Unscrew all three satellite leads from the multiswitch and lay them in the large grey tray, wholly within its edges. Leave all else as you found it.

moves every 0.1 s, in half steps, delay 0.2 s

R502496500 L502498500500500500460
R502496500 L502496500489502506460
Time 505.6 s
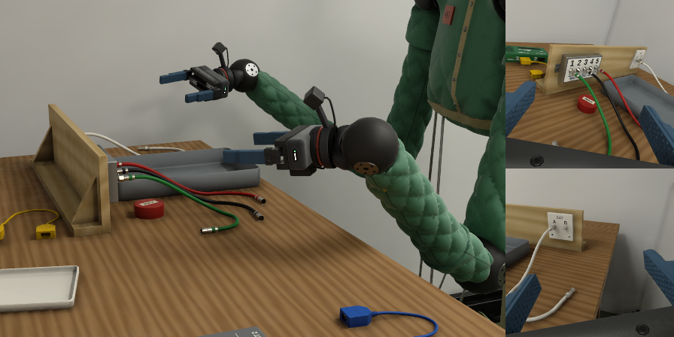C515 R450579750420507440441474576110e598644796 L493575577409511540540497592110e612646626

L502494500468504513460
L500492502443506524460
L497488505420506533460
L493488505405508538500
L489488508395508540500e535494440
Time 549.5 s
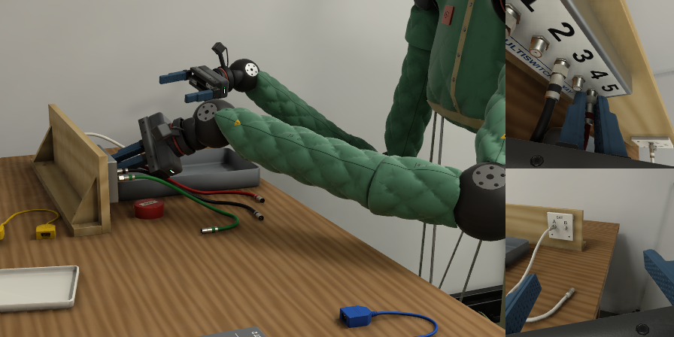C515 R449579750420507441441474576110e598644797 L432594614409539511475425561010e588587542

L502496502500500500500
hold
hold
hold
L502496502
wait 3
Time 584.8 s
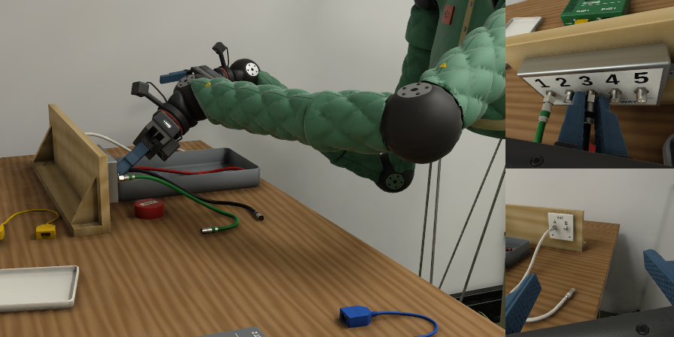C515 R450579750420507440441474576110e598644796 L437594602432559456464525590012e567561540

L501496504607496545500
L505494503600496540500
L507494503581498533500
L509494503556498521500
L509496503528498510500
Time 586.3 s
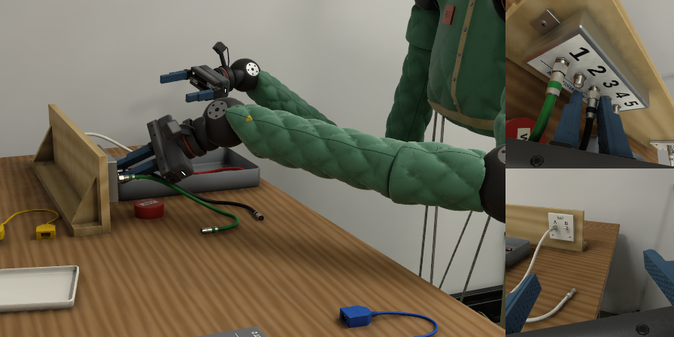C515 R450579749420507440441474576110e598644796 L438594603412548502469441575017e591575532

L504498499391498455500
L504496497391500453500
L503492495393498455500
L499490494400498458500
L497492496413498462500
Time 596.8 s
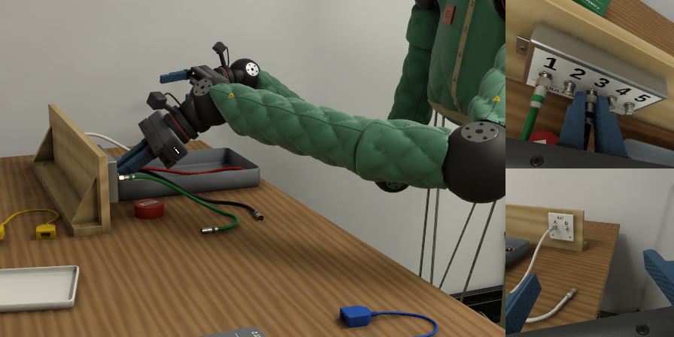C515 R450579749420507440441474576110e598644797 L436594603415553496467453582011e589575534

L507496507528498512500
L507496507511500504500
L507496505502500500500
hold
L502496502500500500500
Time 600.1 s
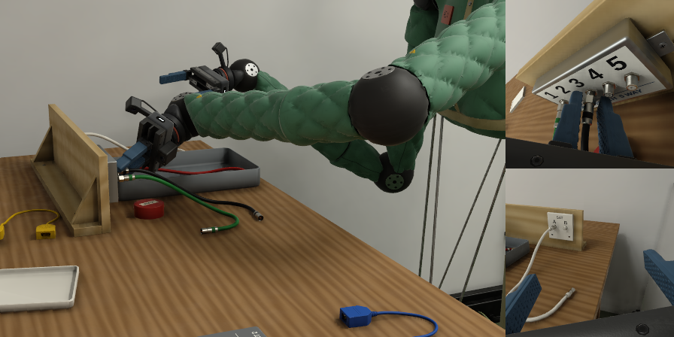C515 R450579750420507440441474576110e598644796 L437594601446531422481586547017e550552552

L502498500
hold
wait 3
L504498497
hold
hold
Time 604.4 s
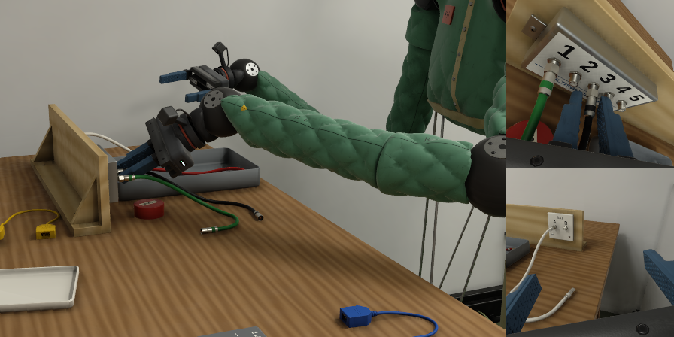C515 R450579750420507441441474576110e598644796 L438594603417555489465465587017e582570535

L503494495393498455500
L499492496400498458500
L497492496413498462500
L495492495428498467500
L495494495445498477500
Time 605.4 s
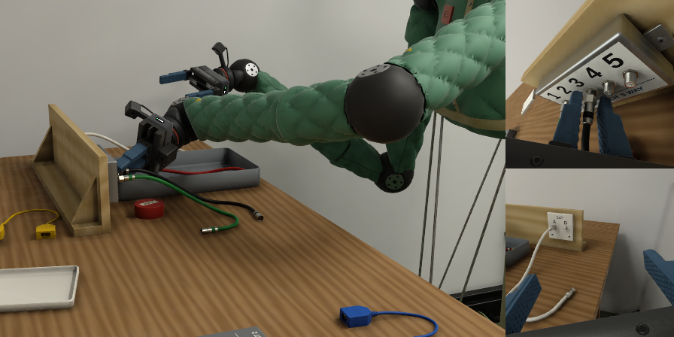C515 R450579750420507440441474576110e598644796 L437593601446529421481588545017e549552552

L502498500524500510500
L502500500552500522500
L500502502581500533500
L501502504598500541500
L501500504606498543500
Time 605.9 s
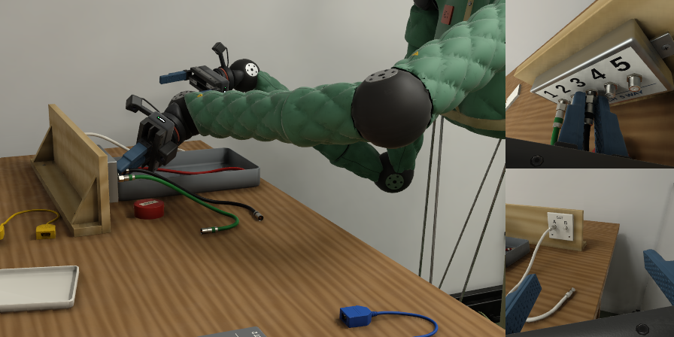C515 R450579750420507440441474576110e598644796 L437594601442543431473570566011e557557547

L499500506611498547500
L501498506609496547500
L501498508604496544500
L503496508602498542500
L505496507581498533500
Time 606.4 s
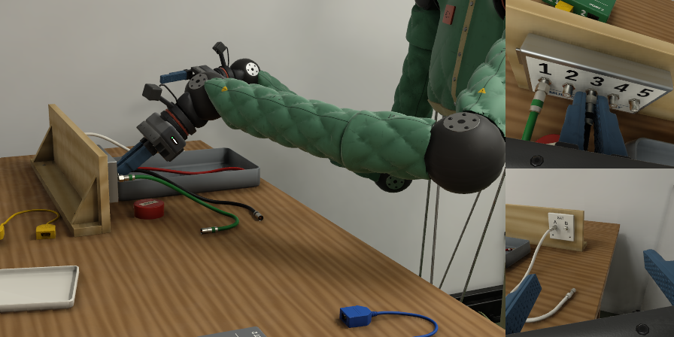C515 R450579749420507440441474576110e598644796 L437594602420558485464473589010e584572535

L507496507554498521500
L507496507530498509500
hold
L507498507502500500500
hold
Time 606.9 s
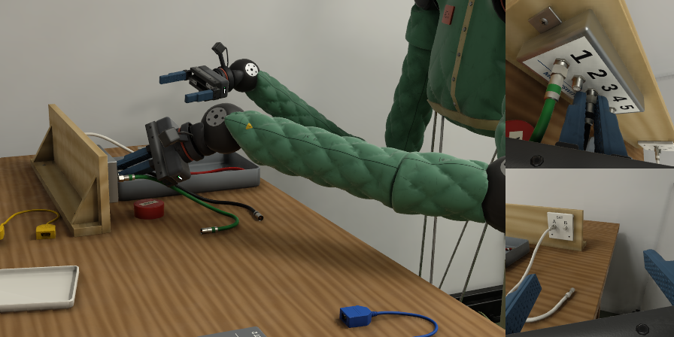C515 R449579750420507441441474576110e598644797 L436594603409540511475425561010e596582535

hold
L509498505496500499510
L509498505489500496507
L513498506469500487500
L515500506447500476500
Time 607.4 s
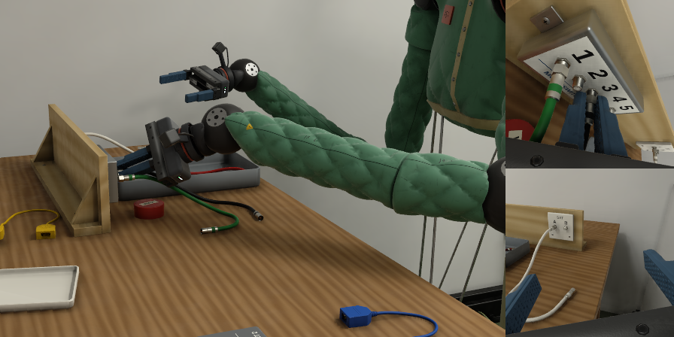C515 R450579749420507440441474576110e598644796 L436594603409540510474426562010e595582535

L508498501421500466500
L504500499402500459500
L504498497391500455500
L503496495391500453500
L501494496393498455500
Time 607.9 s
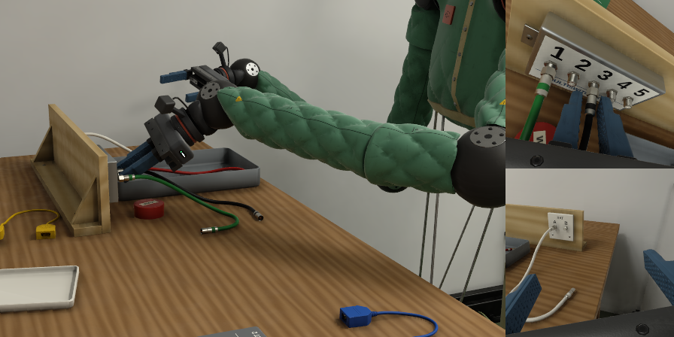C515 R450579750420507441441474576110e598644796 L439594603422559478463486592017e576567537

L499492496397498456500
L497492496413498462500
L495492495426498468500
L495494495445498477500
L497494496463498486500
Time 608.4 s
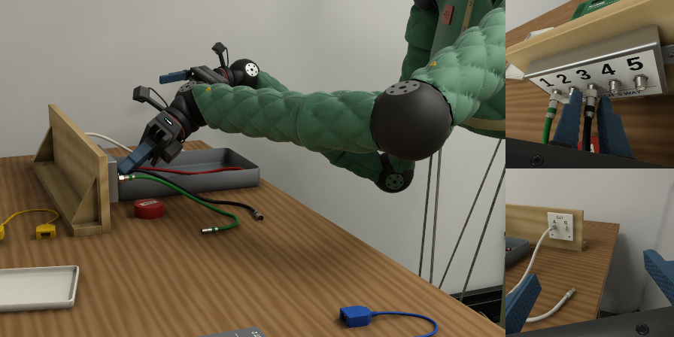C515 R449579750420507440441474576110e598644796 L438594601443541429474573564017e554554549

L500496498483500493500
L502496500493500497500
hold
L502498502
hold
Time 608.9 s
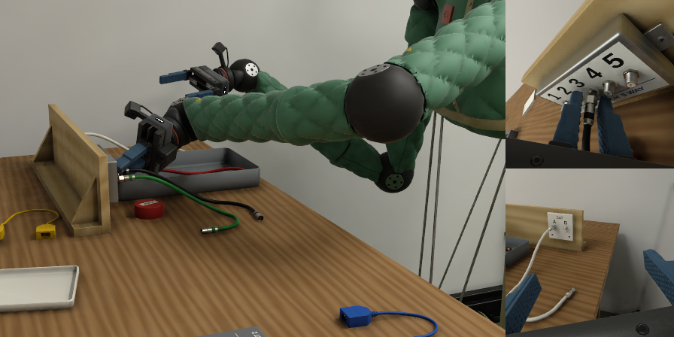C515 R450579750420507440441474576110e598644796 L437593601446529421482588544017e549552552

hold
L502498500511500504483
L502498500526500510500
L502500500552500522500
L500502502579500534500
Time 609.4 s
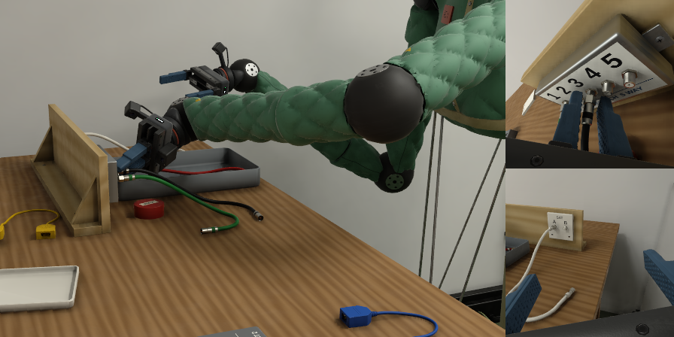C515 R450579750420507440441474576110e598644796 L437594601446532422480585549011e551553551

L501502504600500542500
L499500504607498545500
L499500504609498547500
L499498506609498547500
L501496506609496545500
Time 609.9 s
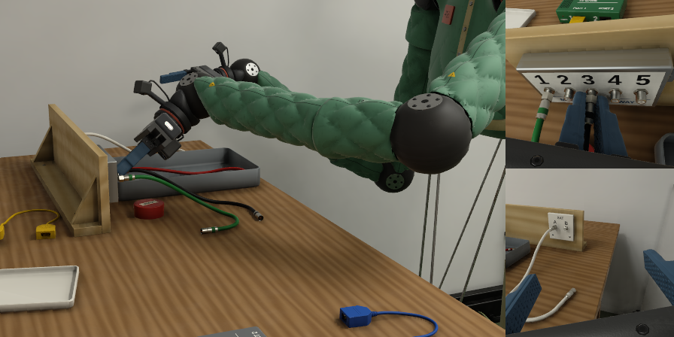C515 R450579749420507440441474576110e598644796 L437594602430560461463516592010e573566539

L503496508602496542500
L505494507578498532500
L505496507554498521500
L507496505530498511500
hold
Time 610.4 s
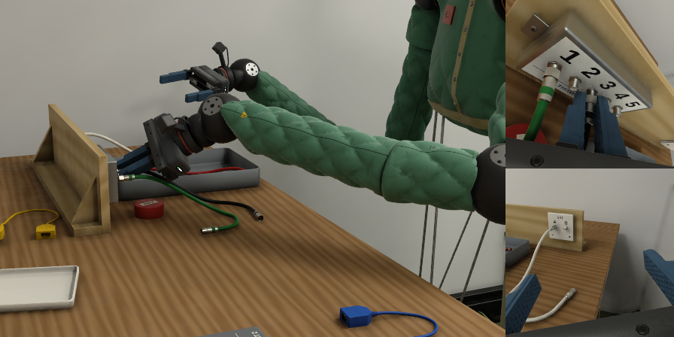C515 R450579750420507441441474576110e598644797 L437594603410543509473431567010e595581535

hold
L502496502500500500500
hold
hold
hold
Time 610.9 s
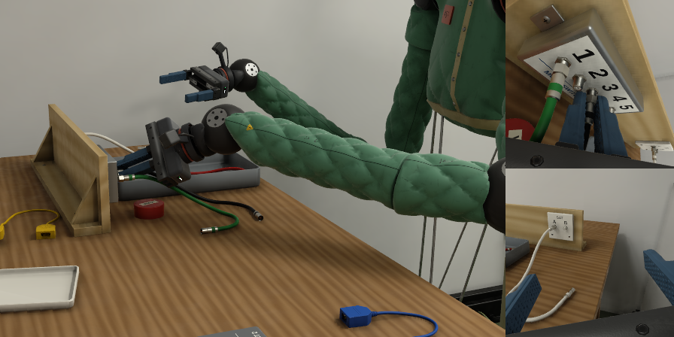C515 R450579750420507440441474576110e598644796 L437594603409539512475424560010e596583535

L502496502
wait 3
L502496502500500500510
L507496503496500499507
L509498503487500496500
L509498503469498487500
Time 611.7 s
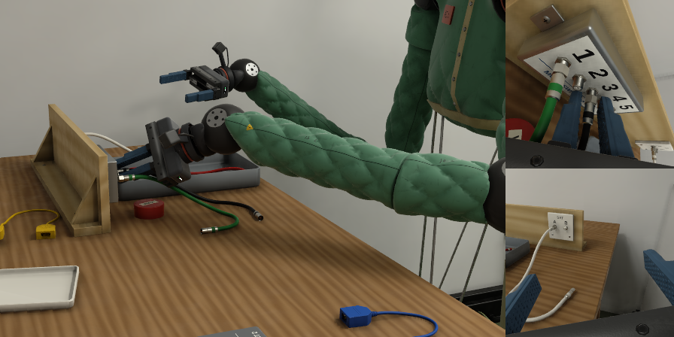C515 R450579749420507440441474576110e598644796 L437594603409540512475425561020e596582535

L509498503448498478500
L509498503421500466500
L508500499400500458500
L506496497391500455500
L504498497391500455500
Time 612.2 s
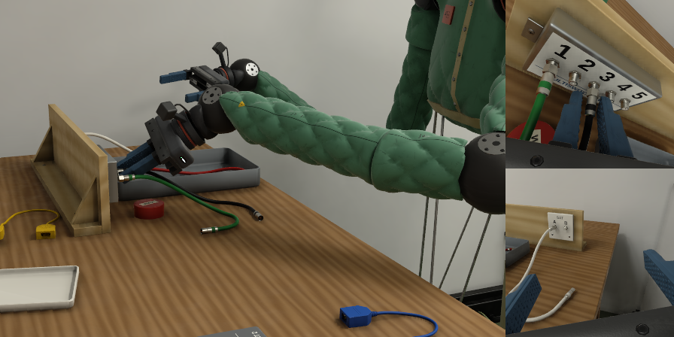C515 R450579750420507441441474576110e598644796 L439594603420558483463476590017e582570535

L501496496395498454500
L499492496400498458500
L497492496411498462500
L495494497426498468500
L495494495447498476500
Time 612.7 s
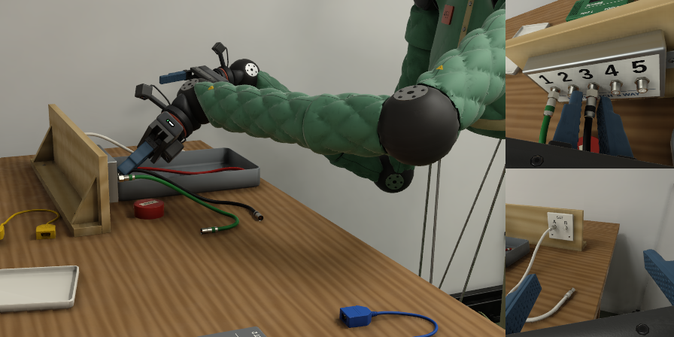C515 R449579750420507440441474576110e598644796 L438594601441544432472568568017e557556547

L497494496465498485500
L502496498483498493500
L502498500493500497500
hold
hold
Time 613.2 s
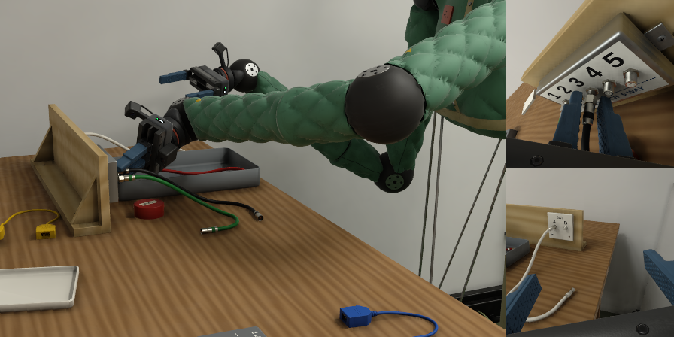C515 R450579750420507440441474576110e598644796 L437594601447529421481587545017e549552552

L502498502511500504483
L502498502526500510500
L502500502552500522500
L500502502579500534500
L501502504598500541500
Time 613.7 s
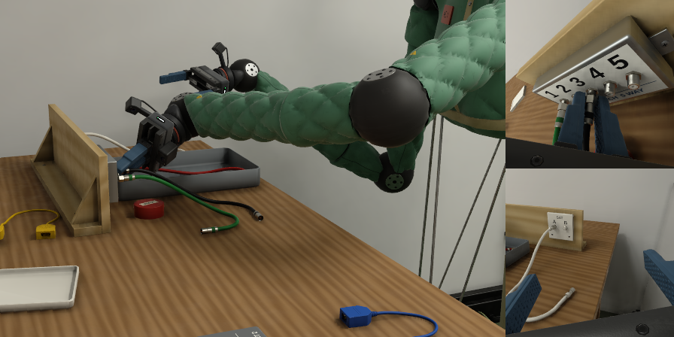C515 R450579750420507440441474576110e598644796 L437594601444540428475575561011e554555549

L501500504609498545500
L499500506609498547500
L499498506609496547500
L501496506607496545500
L503494506602498542500
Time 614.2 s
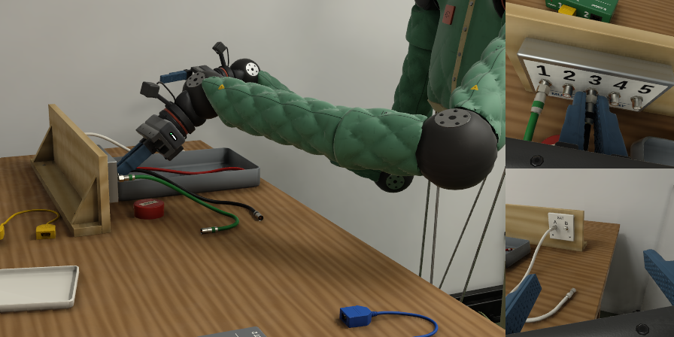C515 R450579749420507440441474576110e598644796 L437594602422560480463483591011e579569537

L505494505581498533500
L507494505554496521500
L507496507528498510500
hold
L507496505502500500500
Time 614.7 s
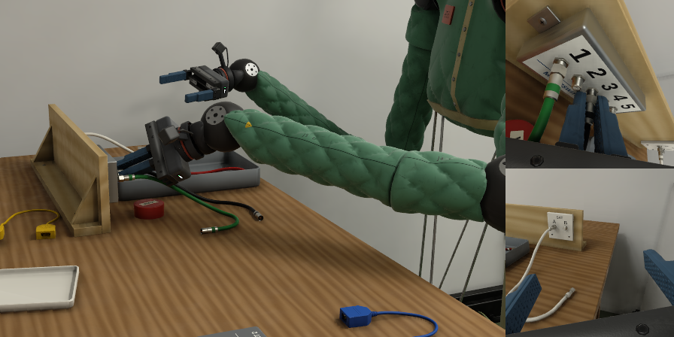C515 R449579750420507441441474576110e598644797 L437594603409540511475425561010e596583535

hold
L502496502500500500500
hold
hold
hold
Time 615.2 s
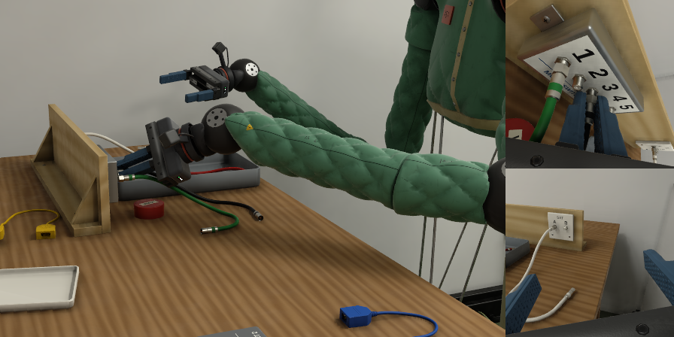C515 R450579749420507440441474576110e598644796 L437594603409539512475424561010e596583535

L502496502
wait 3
L502496502500500500510
L505496503496500499507
L509496505489500496500
L511498502469500487500
L509500503448500478500
L506500501422498468500
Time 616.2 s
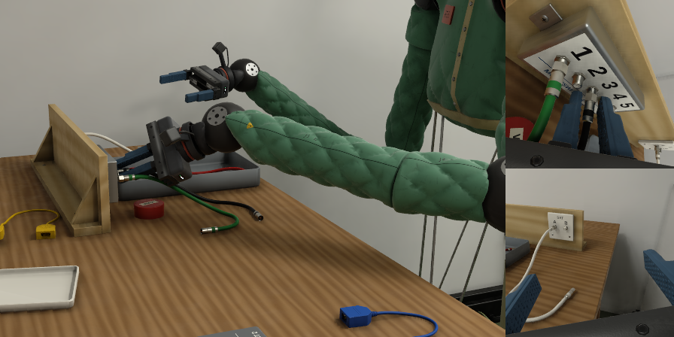C515 R450579749420507440441474576110e598644796 L438594604410542509473429565017e594580534

L508500499400498460500
L506496499391500455500
L506496497391500453500
L503494495393498453500
L499492496397498456500
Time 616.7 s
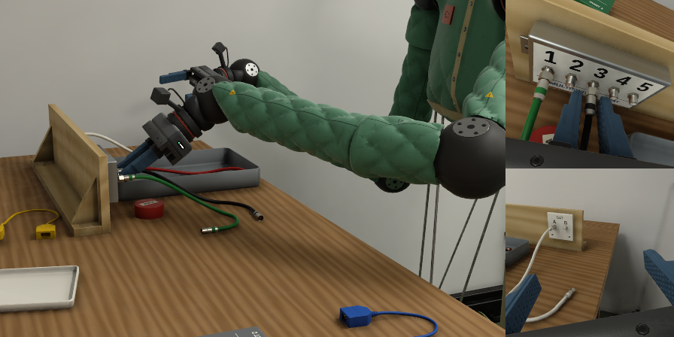C515 R450579750420507441441474576110e598644796 L439595603427559466462506592017e571564539

L497492494411498462500
L495494495426498468500
L495494495445498477500
L498494498463498484500
L500496498483500493500
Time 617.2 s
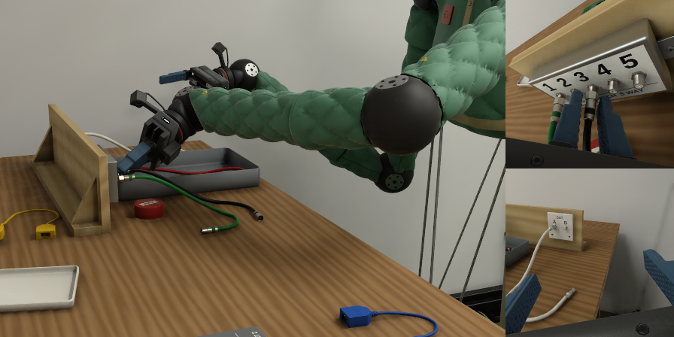C515 R449579750420507440441474576110e598644796 L438594601444536425477580555017e551553551

hold
L502498500500500500500
hold
L502498500502500500483
L502498500509500505500
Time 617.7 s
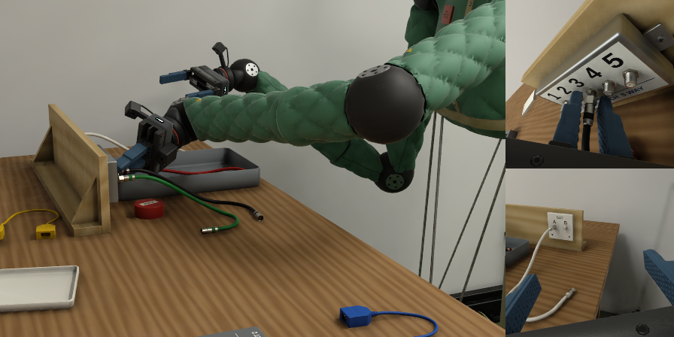C515 R450579750420507440441474576110e598644796 L437594601446529421482587545017e549552552

L502498502524500510500
L502500502552500522500
L503502504581500533500
L503502504598500543500
L501502504607498545500
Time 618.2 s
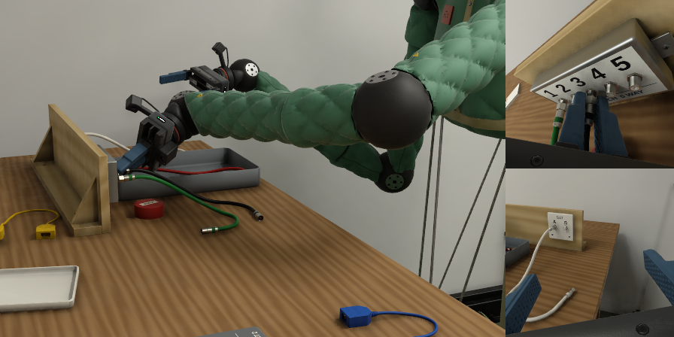C515 R450579750420507440441474576110e598644796 L437594601442543431473570566011e557557547

L501500506609498545500
L501498506611498547500
L501498508606496543500
L503496508600496540500
L505496507581498533500
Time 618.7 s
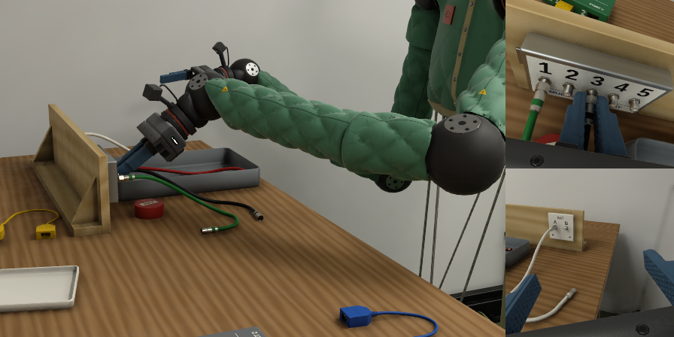C515 R450579749420507440441474576110e598644796 L437594603420558486464472589011e584573535

L507496507554498521500
L507496507528498510500
hold
hold
L502496502500500500500
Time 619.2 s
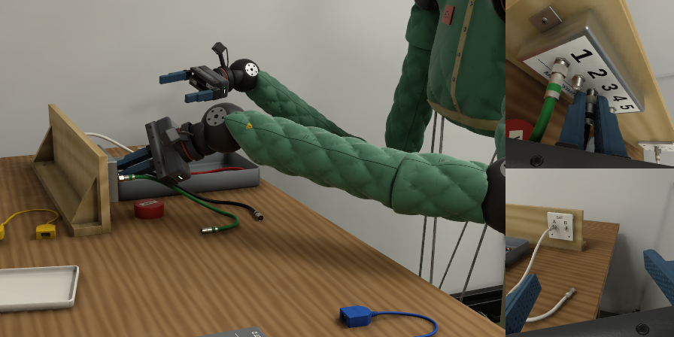C515 R449579750420507441441474576110e598644797 L437594603409539511475425561010e596583535

hold
hold
hold
L502496502
hold
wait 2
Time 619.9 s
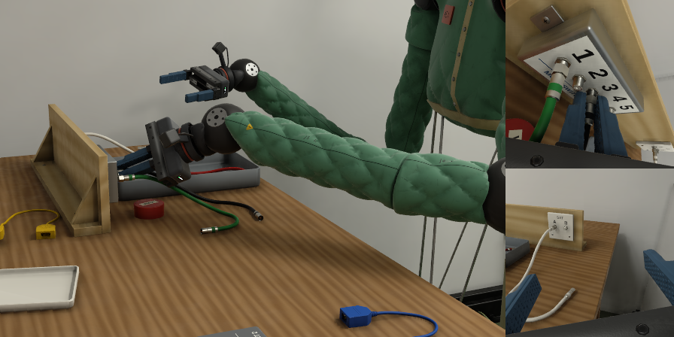C515 R450579749420507440441474576110e598644796 L437594603409540511475425561010e596583535

L502496502500500500510
L507496503496500499507
L511498504489500496500
L511498504469500487500
L509498503448500478500
L506498501422500468500
L506502499402500459500
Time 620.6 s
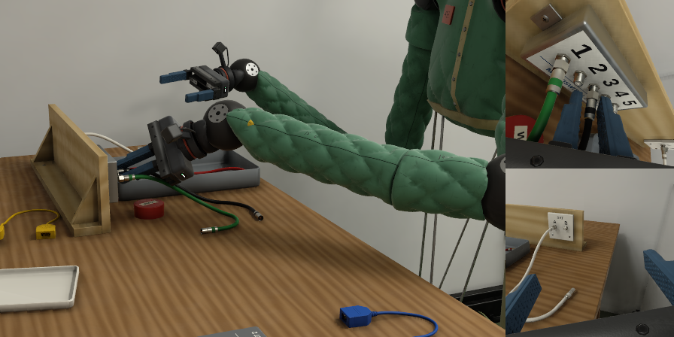C515 R450579749420507441441474576110e598644796 L438594604412546505470437572017e591577534

L506498499393498455500
L506496497391498453500
L503494495393498455500
L499492496399498456500
L497492494415498461500
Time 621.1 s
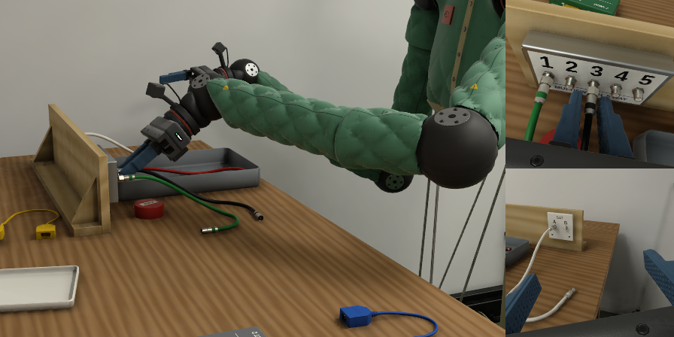C515 R449579750420507440441474576110e598644796 L439595602432557454464529589017e565561542

L495492495428498469500
L495494495445500477500
L498496498463500484500
L500496498483498493500
hold
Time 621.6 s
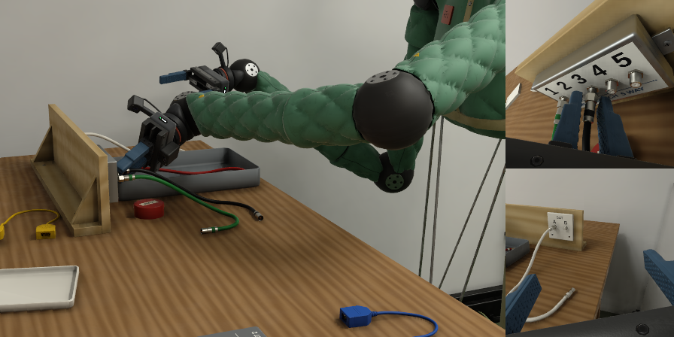C515 R449579750420507440441474576110e598644796 L438593601445532423480585549017e550552552

L502498500500500500500
hold
L502498500502500500483
L502496502509500505500
L502498502524500510500
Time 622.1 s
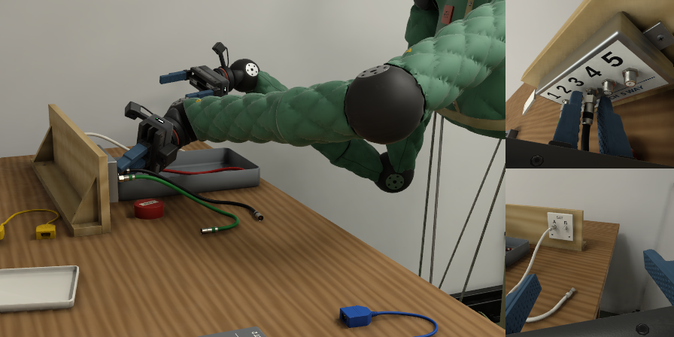C515 R450579750420507440441474576110e598644796 L437594601447530421481587545017e549552552

L502500502552500522500
L500502502579500534500
L501502504598500543500
L501500504605500546500
L501500506609498547500
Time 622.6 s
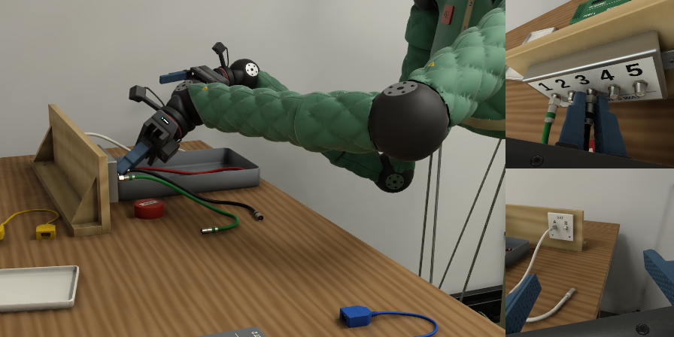C515 R450579750420507440441474576110e598644796 L437594602437554444467546582011e562560544

L501498506607496545500
L501496508607498545500
L503494508600498542500
L505494507582498533500
L507494505554498519500
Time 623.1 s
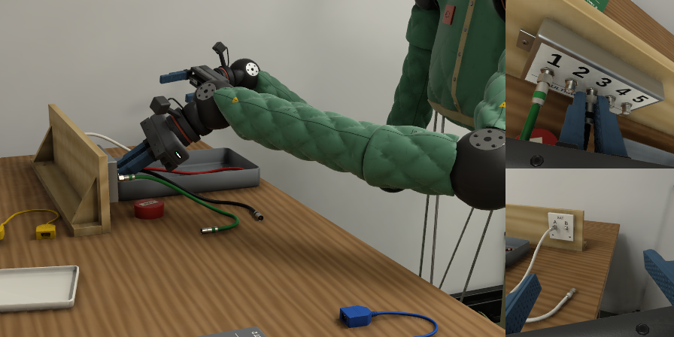C515 R450579749420507440441474576110e598644797 L437594603413550501469445578010e590576534

L507496505528498510500
L507496505
hold
hold
L502496502
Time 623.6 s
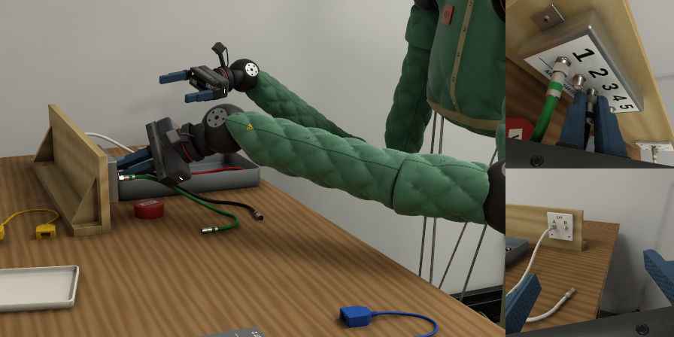C515 R449579750420507440441474576110e598644797 L437594603409539512475424560010e596583535

hold
hold
hold
L502496502
hold
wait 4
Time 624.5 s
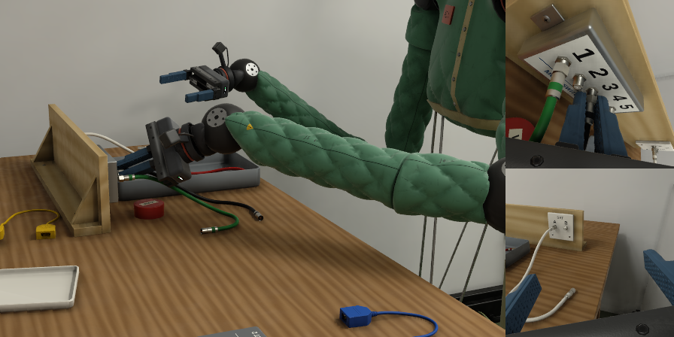C515 R450579749420507440441474576110e598644796 L437594603409540512475424560010e596583535

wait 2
L507496503496500499510
L509498505489500496507
L513498504469500487500
L515498506446500479500
L510496500422500468500
L506502499402500459500
L504498497391500453500
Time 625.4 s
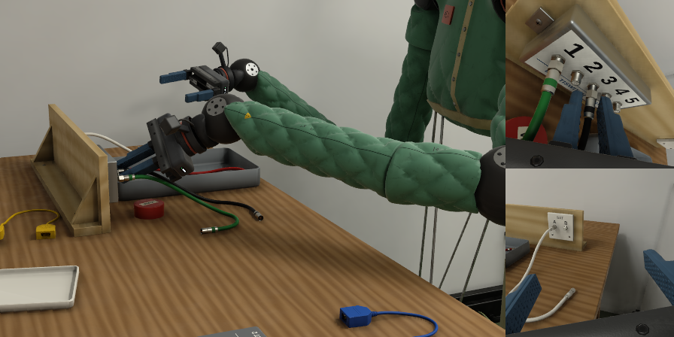C515 R450579749420507441441474576110e598644796 L439594604414551498468448579017e587574534

L504496497389498451500
L501494496393498455500
L499494496398498458500
L497492494411498462500
L495492497426498468500
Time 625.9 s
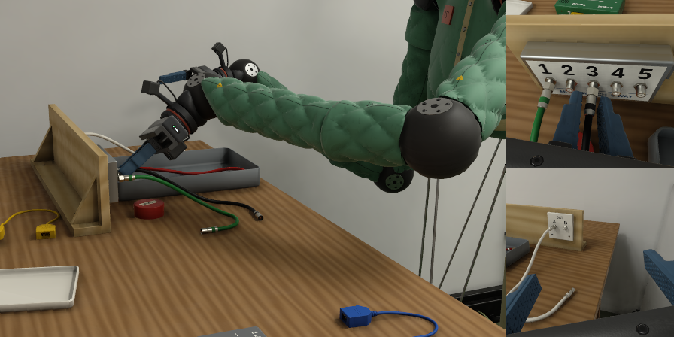C515 R449579750420507440441474576110e598644796 L439594602436553444466546582017e561559545

L495494497445498477500
L498496498465498484500
L500496498482500491500
hold
hold
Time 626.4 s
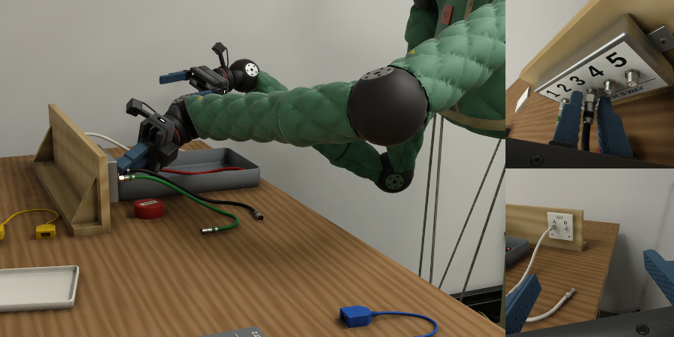C515 R450579750420507440441474576110e598644796 L438594601447530421481587546017e549552552

L502498500511500504483
L502500500524500512500
L502500500553500524500
L500502502581500533500
L500502502598500541500
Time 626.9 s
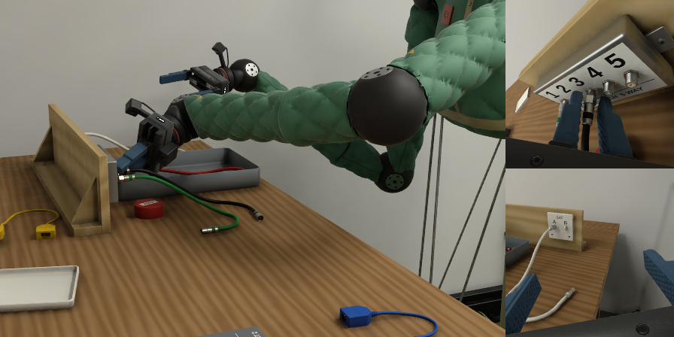C515 R450579750420507440441474576110e598644796 L437594601445536425477580555012e554555549

L501502504607498545500
L501500504609498547500
L499498506611498547500
L501496506606496543500
L503494508602496542500
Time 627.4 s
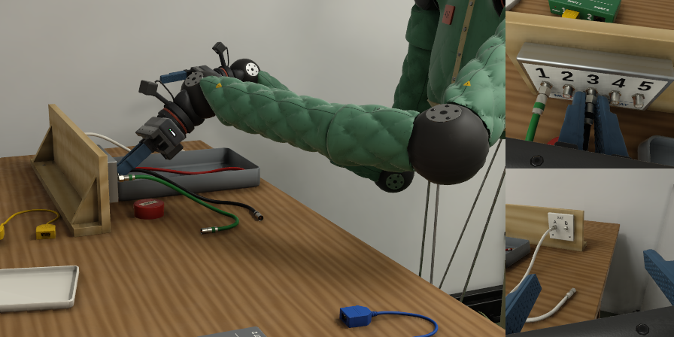C515 R450579749420507440441474576110e598644796 L437594602424560474463493593011e579569536

L505494507578498532500
L507494507552498522500
L507496505528498512500
L507496505
hold
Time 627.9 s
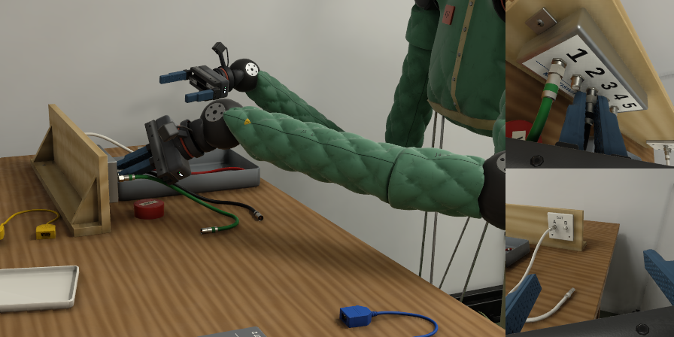C515 R449579750420507441441474576110e598644797 L437594603409540511475426562010e596583535

hold
L502496502
hold
hold
hold
L502496502
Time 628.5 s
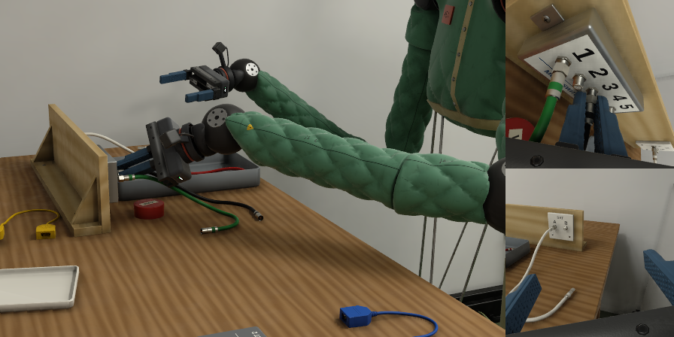C515 R450579750420507440441474576110e598644796 L437594603409539511475424561010e596583535

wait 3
L502496502500500500510
L507496503496500499507
L511496504489500496500
L511498504469500487500
L509500503448500478500
L506500501421498466500
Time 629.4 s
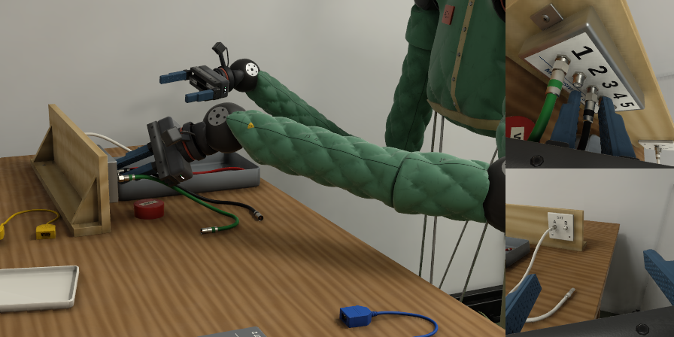C515 R450579749420507440441474576110e598644796 L438594604410542509473429565017e594580534

L506500499402498459500
L506496499391500455500
L506496497389500453500
L503494495393498453500
L499492496397498456500
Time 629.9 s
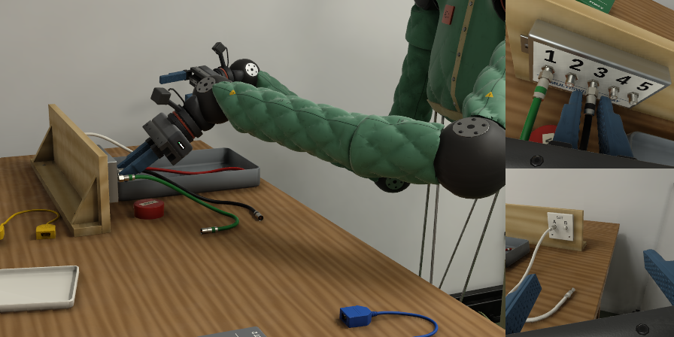C515 R449579750420507441441474576110e598644796 L439595603427559466462506592017e571564539

L497492494413498462500
L495494495428498469500
L495494497445498477500
L498496498463498484500
L500496498
